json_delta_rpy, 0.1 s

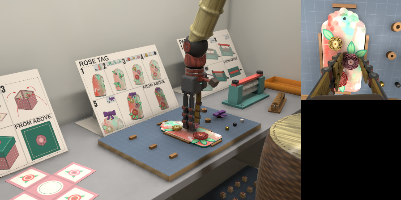R 537 -55 62, 0 0 -100, 13 -99 0, 40. Camera -247 859 582, 70 -63 -34, -67 -74 -1

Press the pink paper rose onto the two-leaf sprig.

{"arm": {"position": {"x": -0.6, "y": -0.2, "z": -1.6}, "grip": 0.23}}
